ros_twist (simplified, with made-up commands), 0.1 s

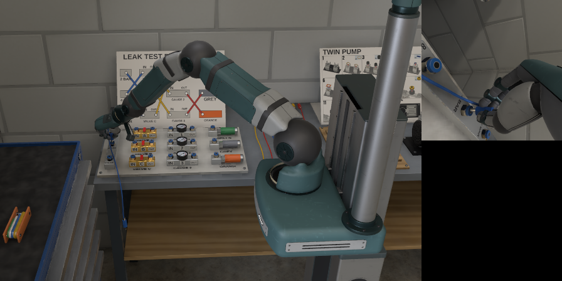R 588 -530 882, -5 -56 -83, 99 -14 4, 5, tips 16 34 124, 23 53 125, 7 56 126. Base. Camera 335 1037 1797, -5 -85 -52, -100 6 0

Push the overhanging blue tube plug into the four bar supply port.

twist: {linear: {x: 0.007, y: -0.014, z: -0.006}, angular: {x: 0.00, y: 0.00, z: 0.00}}
gripper: {position: 0.000}
thumb: {thumb_x: 0.000, thumb_y: 0.000, thumb_z: 0.000}
index: {index_x: 0.000, index_y: 0.000, index_z: 0.000}
middle: {middle_x: 0.000, middle_y: 0.000, middle_z: 0.000}
cmd_vel: {linear: {x: 0.000, y: 0.000}, angular: {z: 0.00}}
